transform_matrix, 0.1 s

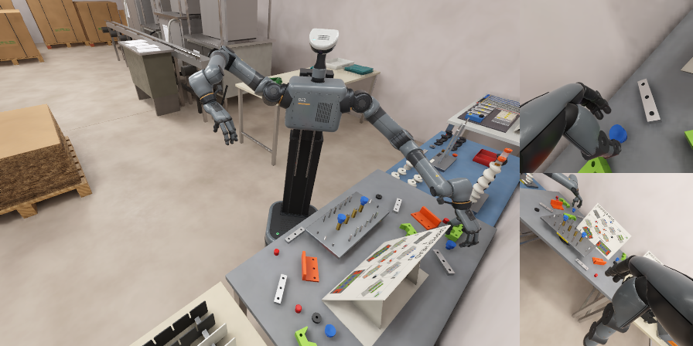R 453 -379 406, 1 0 -100, 58 82 1, 96, tips 17 -13 122, 29 106 123, 6 107 125, -18 107 121. L 559 633 75, 0 -2 -100, -84 -54 1, 48, tips 17 -14 124, 26 -79 125, 6 -79 125, -13 -40 66. Base. Camera 1324 -111 898, -79 -10 -61, -15 99 2
right matrix: -0.817 0.577 0.009 0.453 0.577 0.817 0.004 -0.379 -0.005 0.009 -1.000 0.406; gripper: 0.096; thumb: 0.017 -0.013 0.122; index: 0.029 0.106 0.123; middle: 0.006 0.107 0.125; ring: -0.018 0.107 0.121
left matrix: 0.538 -0.843 0.003 0.559 -0.843 -0.538 -0.016 0.633 0.015 0.006 -1.000 0.075; gripper: 0.048; thumb: 0.017 -0.014 0.124; index: 0.026 -0.079 0.125; middle: 0.006 -0.079 0.125; ring: -0.013 -0.040 0.066
base: 0.000 0.000 0.000

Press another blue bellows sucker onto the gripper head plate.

right matrix: -0.817 0.577 0.009 0.452 0.577 0.817 0.005 -0.380 -0.004 0.009 -1.000 0.406; index: 0.029 0.106 0.124
left matrix: 0.537 -0.843 0.007 0.559 -0.843 -0.538 -0.008 0.633 0.011 -0.002 -1.000 0.063; index: 0.026 -0.078 0.125; middle: 0.006 -0.080 0.125
